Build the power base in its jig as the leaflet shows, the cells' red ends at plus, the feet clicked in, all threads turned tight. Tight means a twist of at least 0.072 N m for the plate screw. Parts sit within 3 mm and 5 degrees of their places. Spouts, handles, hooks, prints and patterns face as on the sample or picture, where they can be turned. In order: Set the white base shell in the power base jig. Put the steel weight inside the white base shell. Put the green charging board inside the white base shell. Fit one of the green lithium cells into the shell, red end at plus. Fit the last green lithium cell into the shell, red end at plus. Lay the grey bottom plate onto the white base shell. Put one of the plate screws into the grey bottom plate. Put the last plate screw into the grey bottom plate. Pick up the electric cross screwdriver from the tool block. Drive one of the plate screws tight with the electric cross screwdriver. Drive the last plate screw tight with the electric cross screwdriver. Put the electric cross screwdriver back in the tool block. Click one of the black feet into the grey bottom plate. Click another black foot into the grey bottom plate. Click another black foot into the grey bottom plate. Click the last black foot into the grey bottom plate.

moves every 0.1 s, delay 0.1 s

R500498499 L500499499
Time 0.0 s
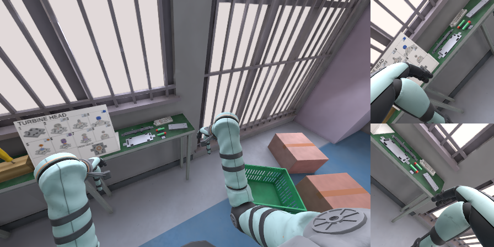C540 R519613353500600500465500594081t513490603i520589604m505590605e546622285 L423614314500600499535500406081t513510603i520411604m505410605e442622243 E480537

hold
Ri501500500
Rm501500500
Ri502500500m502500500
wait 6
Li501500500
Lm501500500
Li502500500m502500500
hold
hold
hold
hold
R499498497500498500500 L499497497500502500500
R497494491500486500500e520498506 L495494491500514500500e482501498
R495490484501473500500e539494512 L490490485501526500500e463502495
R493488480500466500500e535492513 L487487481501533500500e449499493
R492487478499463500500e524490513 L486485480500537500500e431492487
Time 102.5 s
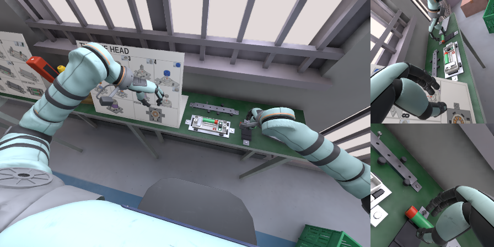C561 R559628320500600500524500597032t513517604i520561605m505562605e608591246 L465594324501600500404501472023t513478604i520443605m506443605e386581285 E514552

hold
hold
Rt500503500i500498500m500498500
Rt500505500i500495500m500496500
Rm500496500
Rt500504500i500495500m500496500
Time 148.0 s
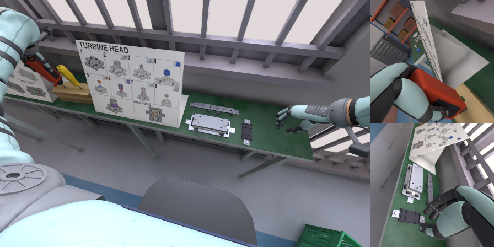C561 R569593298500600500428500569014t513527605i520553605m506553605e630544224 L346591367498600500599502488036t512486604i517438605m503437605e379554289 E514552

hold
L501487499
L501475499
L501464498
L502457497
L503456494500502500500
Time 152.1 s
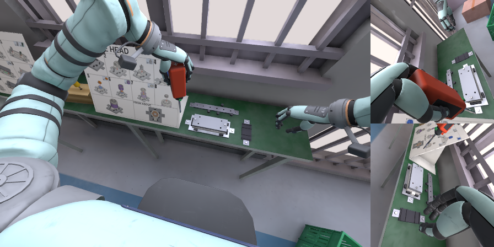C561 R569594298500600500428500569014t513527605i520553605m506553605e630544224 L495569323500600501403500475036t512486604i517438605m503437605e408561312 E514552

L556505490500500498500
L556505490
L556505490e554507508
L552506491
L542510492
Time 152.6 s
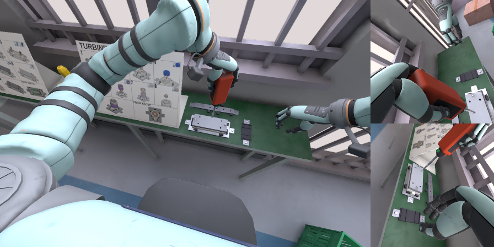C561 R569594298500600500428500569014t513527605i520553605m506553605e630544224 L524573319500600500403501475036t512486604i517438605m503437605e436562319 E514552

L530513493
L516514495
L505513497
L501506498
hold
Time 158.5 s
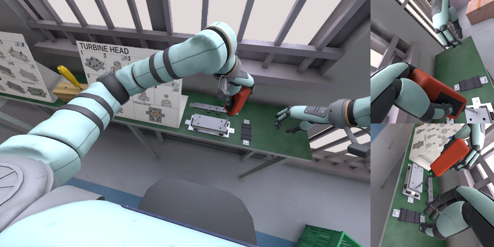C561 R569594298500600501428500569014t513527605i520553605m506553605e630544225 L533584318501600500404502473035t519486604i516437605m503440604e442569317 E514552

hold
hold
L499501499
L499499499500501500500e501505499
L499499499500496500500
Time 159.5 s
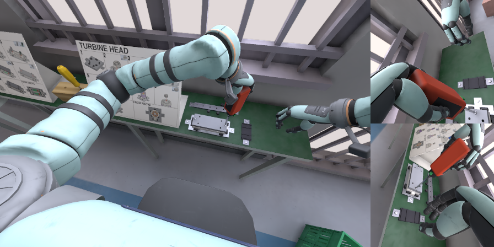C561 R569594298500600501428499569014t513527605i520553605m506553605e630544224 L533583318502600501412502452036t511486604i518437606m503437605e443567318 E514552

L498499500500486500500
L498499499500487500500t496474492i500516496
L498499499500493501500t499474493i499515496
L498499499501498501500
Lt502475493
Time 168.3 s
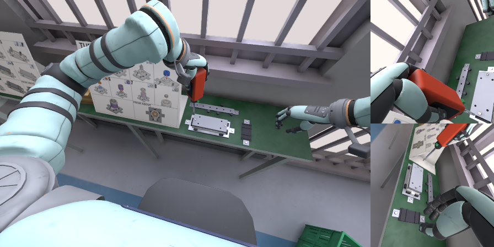C561 R569594298500600500428500569014t513527605i520553605m506553605e630544224 L500572326500600500426500433036t507486604i519438605m505436605e413557316 E514552

L458483497e463493485
L448490498t506473493e453498476
L442495503
L441496507
L441497510e456503459
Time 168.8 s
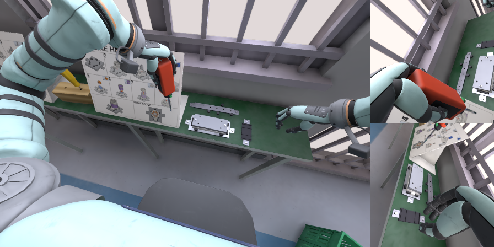C561 R569594298500600501428500569014t513527605i520553605m506553605e630544224 L473567327501600500426501433036t510486604i519438605m505437605e389555301 E514552

L441497512t506473493m499511497e463506459
L441498514e470506461
L441498514e477508465
L441498513500498502500e482509469
L442498512500494502500e486508473
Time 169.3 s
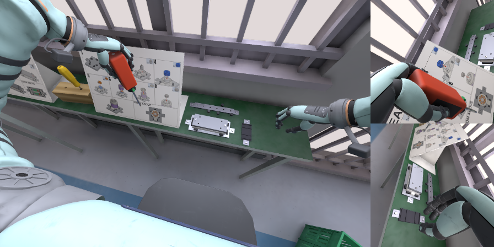C561 R569594298500600500428500569014t513527605i520553605m506553605e630544224 L441566334501600500427500432036t512486605i519438605m504437605e374560280 E514552

L445498512500486501500e489506476
L446498512500478501500e489503476
L447498511500475501500e492501481
L447498511500474501500
L447499511500474501500
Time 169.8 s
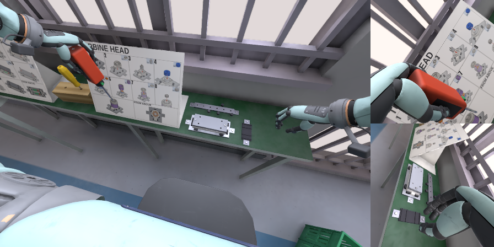C561 R569594298500600500428500569014t513527605i520553605m506553605e630544224 L411566341501600500457500410036t513486605i519438605m504437605e369562268 E514552

L447499510500474501500
L447499507500472501500e497500490
L447499503500469502500e497500490
L449499499500466502500
L450500496500464501500
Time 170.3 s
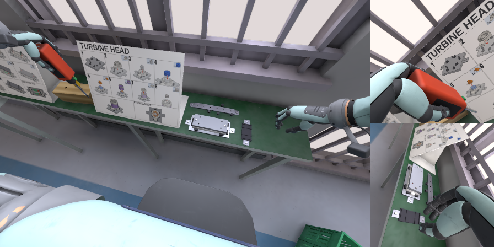C561 R569594298500600500428500569014t513527605i520553605m506553605e631544224 L383567345501600499511499401036t513486605i519438605m504437605e367561261 E514552

L452500496500463501500
L454500500500463501500
L456499509500464501500e500480510
L461498519500467502500
L470497527500472502500
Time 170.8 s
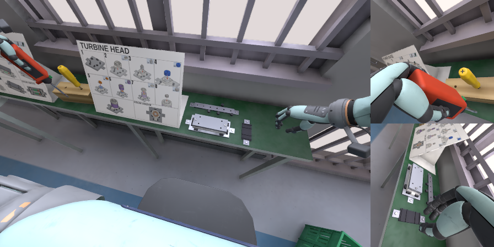C561 R569594298500600500428500569014t513527605i520553605m506553605e631544225 L359568349501600499570498428036t513486605i519438605m504437605e366551263 E514552

L476496530501477502500t504472492i498517495
L477496529501478503500e515481538
L476498529501477502500
L482502528501480502500
L491508519501489502500
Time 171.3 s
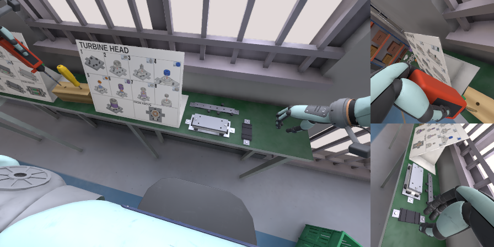C561 R569593298500600500428500569014t513527605i520553605m506553605e631544224 L346569365500600499593500462036t514486605i517437605m504438605e375544285 E514552

L497510508
L499505500
hold
hold
Lt501472492
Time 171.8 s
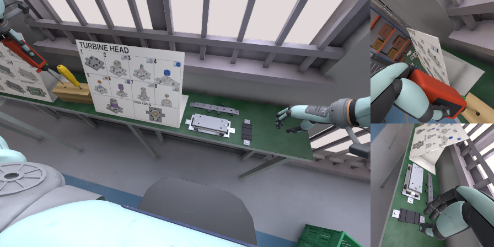C561 R569593298500600501428500569014t513527605i520553605m506553605e631544224 L345572368498600499594501465036t514486605i517437605m504438605e377546287 E514552

hold
hold
L502496498
L503496497
hold
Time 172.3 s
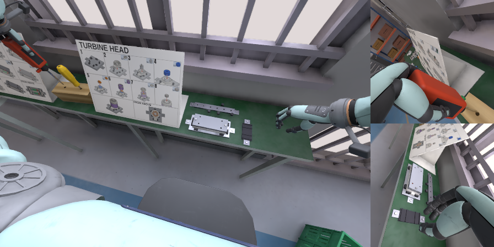C561 R569593298500600500428500569014t513527605i520553605m506553605e631544224 L346572368498600499594501465036t513486604i517437605m504438605e377546287 E514552

hold
hold
L502502498499504500500
L502506498498507501500
L501507498499505501500
L500507498500502500500
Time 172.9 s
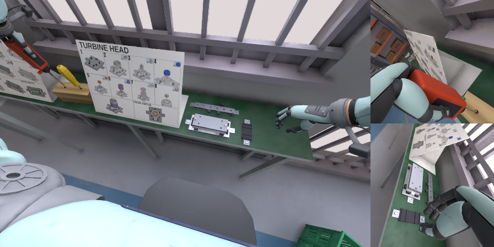C561 R569593298500600500428500569014t513527605i520553605m506553605e631544224 L346575367497600497591501459036t513486604i517437605m504438605e376547285 E514552

L501503498t501473493
hold
hold
hold
hold
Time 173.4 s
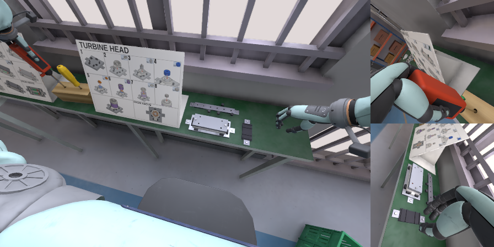C561 R569593298500600500428500569014t513527605i520553605m506553605e631544224 L346577367497600497591501458036t513486605i517438605m504438605e376548285 E514552

hold
L501496498
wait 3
L501506498
L501515498
L501519498
L501519498
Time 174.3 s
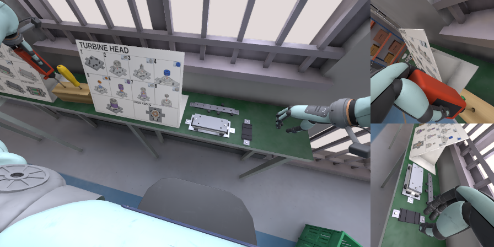C561 R569593298500600500428500569014t513527605i520553605m506553605e631544224 L346583367497600498591501458036t513486605i517438605m504438605e375550284 E514552

L501518498
L502515498t501473493i500517496
L502507498
hold
L501497498
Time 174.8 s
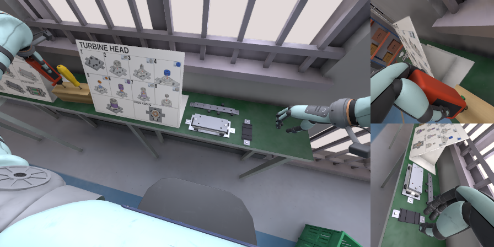C561 R569593298500600500428500569014t513527605i520553605m506553605e631544224 L346591367497600498591502458036t512486605i517437605m504437605e375553283 E514552

hold
L501497498t500479495i500513497m500508498
Lt500493499i500505499m500503499
Lt500501500i500499500m500499500
Lt500501500i500499500m500499500
Lt500502500i500498500m500498500
Lt500502500i500498500m500498500
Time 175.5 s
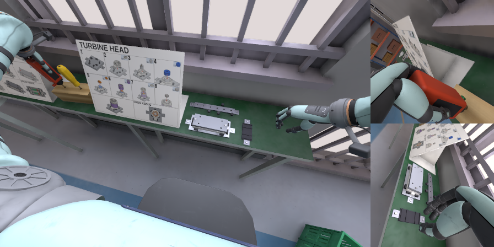C561 R569593298500600500428500569014t513527605i520553605m506553605e631544224 L346591367498600498591501458041t512489605i518435605m504435606e375553283 E514552

Lt500505500i500495500m500495500
Lt500509500i500490500m500490500
Lt500511500i500487500m500488500
Lt500508500i500491500
Lt500504500
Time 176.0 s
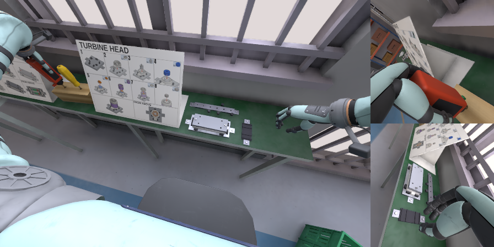C561 R569593298500600500428500569014t513527605i520553605m506553605e630544224 L346591367498600497591501458064t512499605i518422605m504423606e375553284 E514552

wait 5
L500499499
hold
hold
hold
L500486499
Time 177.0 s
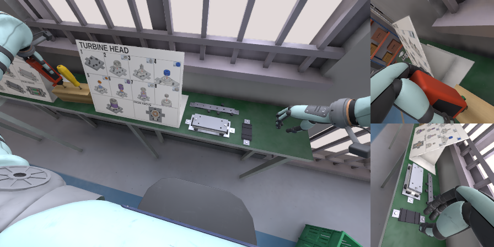C561 R569593298500600500428500569014t513527605i520553605m506553605e630544224 L346591367498600497591501458066t512501605i518421605m504422606e375554284 E514552

L500474499
L501467498
L501464498
L501467498
L501474498
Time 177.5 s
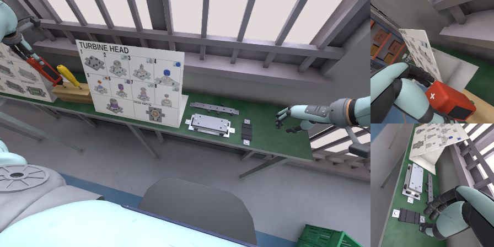C561 R569593298500600500428500569014t513527605i520553605m506553605e630544224 L346576368498600498591501458066t512500605i518421605m504422606e376547285 E514552

L500485499
L500494499
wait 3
Lt500502500i501497500m500498500
Lt500506500i501493500m501494500
Lt500509499i502493500m501491500
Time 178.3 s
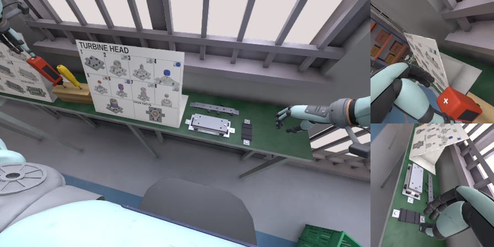C561 R569593298500600500428500569014t513527605i520553605m506553605e630544224 L346571367498600497591501458069t512502605i518420605m504421606e376546286 E514552

Lt501508499i502493499m502491500
hold
Lt500502499
hold
hold
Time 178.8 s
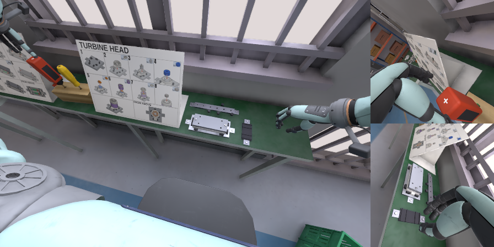C561 R569593298500600500428500569014t513527605i520553605m506553605e630544224 L346571367498600497591501458081t513510603i520411604m506411606e376546286 E514552

L505497489500506500500t500491501i500505501m500505499
L511496479501512499500t500485502i500511501m500511500
L515495472501516499500t500484501i500513500m500511499
Re500502501 L518495469500518499500t500487500i500511500m500512500e483488460
Re500503501 L521495469500520498500t500489500i500511500m500512500e486510465
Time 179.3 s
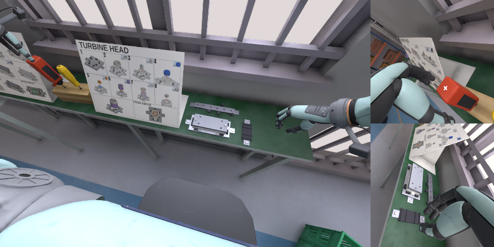C561 R569593298500600500428500569014t513527605i520553605m506553605e631544224 L350571359497600499582501442061t513496605i520424605m506421605e368540270 E514552

L527496466500524497500t500487500i500512500m500512500e487530465
L532496463500529498500t500486500i500511500m500512500
L535496469500533499500i500512500m500512500
L539497478500537499500t500497500i500505500m500507500
L543500486499539499500t500498500i500506500m500505500
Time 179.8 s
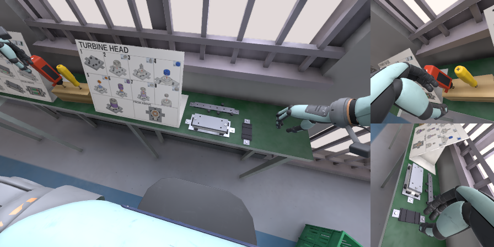C561 R569593298500600500428500569014t513527605i520553605m506553605e631544224 L367569343500600500541500409027t513479605i520440606m506439605e364557254 E514552

L546501492499539500500t500498499i500503499
L547502493500538500500t501486496i499508498m499506498
L548505492500536499500t500498500i500502500m500502500e505513508
L554507489499535499500t501490497i499505499m500505498e506513512
L560509486500533499500t499506502i500497501m500499501
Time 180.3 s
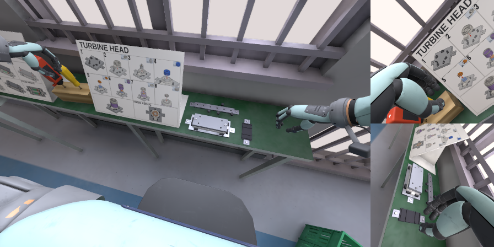C561 R569594298500600500428500569014t513527605i520553605m506553605e630545224 L392572338499600500472500404014t513472603i520446605m505445604e366565257 E514552

L564512484500533499500
L565513483500534499500
L565514483500533499500e510509523
L564514483499531499500e513510529
L563516484499520499500e514509529
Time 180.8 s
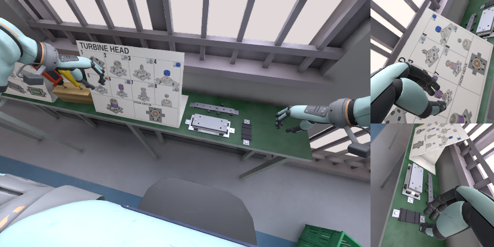C561 R569594298500600500428500569014t513527605i520553605m506553605e630545225 L427580331499600500422499438020t512477605i520444605m505444605e370569267 E514552

L563518484500508499500e516510528
L564518484e519513530
L563519484e526516534
L563519484e533521536
L563519485e542525536
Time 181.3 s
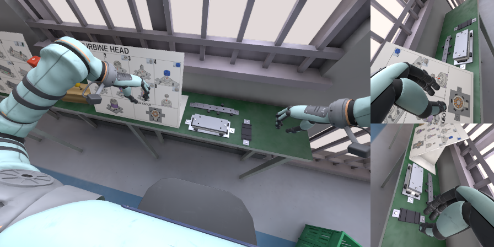C561 R569594298500600500428500569014t513527605i520553605m506553605e630545225 L461591323499600500415499448020t512477605i520444605m505444605e382576285 E514552

L564520487e549528534
L564520491e555528530
L562520499500499499500e558527524
L559520508500498499500
L556520516501497499500
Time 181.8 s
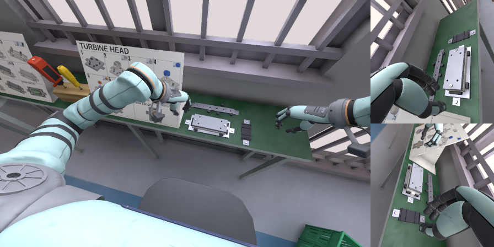C561 R569594298500600500428500569014t513527605i520553605m506553605e630545224 L495603320499600499415499447020t512477605i520444605m505444605e412589300 E514552

L554520521501497499500
L549521523501497499500
L544521522501497499500
L534521519
L523522515502498499500
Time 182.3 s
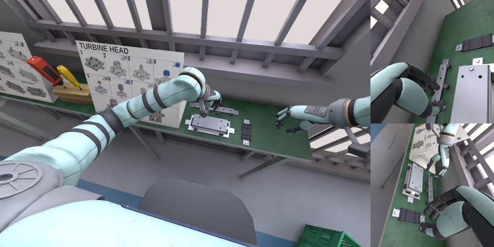C561 R569594298500600500428500569014t513527605i520553605m506553605e630544224 L522615331499600498418498443020t512477605i520444605m505444605e435593303 E514552

L514520512
L507516508501499499500
L503509504
hold
L499499500
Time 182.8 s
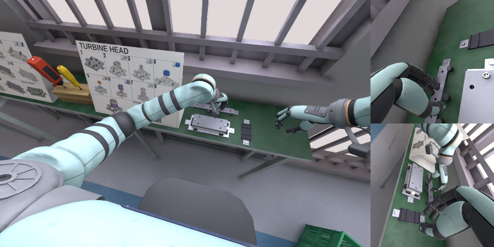C561 R569594298500600500428500569014t513527605i520553605m506553605e630544224 L528624337500600500419499441020t512477605i520444605m505444605e440595302 E514552

hold
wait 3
L498498500
hold
hold
hold
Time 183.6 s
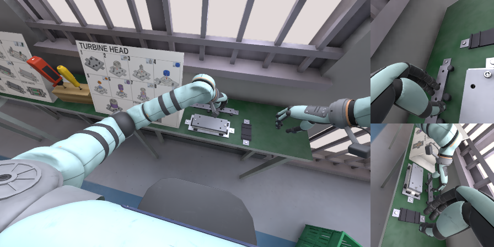C561 R569594298500600500428500569014t513527605i520553605m506553605e630544224 L528624337500600500419500441020t512477605i520444605m505444605e439595302 E514552

L501504498
L504509498
L503511498
L500511499
L499507499
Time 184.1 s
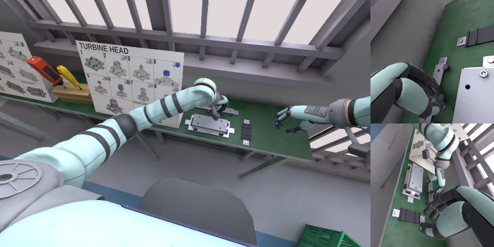C561 R569594298500600500428500569014t513527605i520553605m506553605e630544224 L529629337500600500419500441020t512477605i520444605m505444605e440597301 E514552

hold
hold
Lt501496500i500503500m500502500
Lt501494500i500505500m500504500
Lt500494500m500504500
Lt500495500i500505500m500504500
